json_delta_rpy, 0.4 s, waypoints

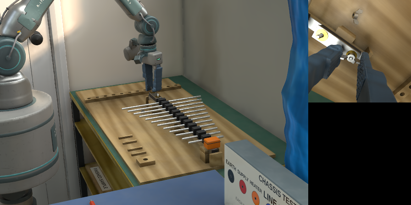R 553 134 96, 1 0 -100, -46 89 0, 30. Base. Camera 177 -1748 707, 19 92 -33, 97 -22 -5

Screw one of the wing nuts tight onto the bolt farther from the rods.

{"arm": {"position": {"x": 12.2, "y": 0.7, "z": -0.4}, "rotation": {"roll": 0.2, "pitch": 0.0, "yaw": -48.7}, "grip": 0.23}, "base": {"forward": 0.1, "left": 0.1, "turn_left": 0.0}}
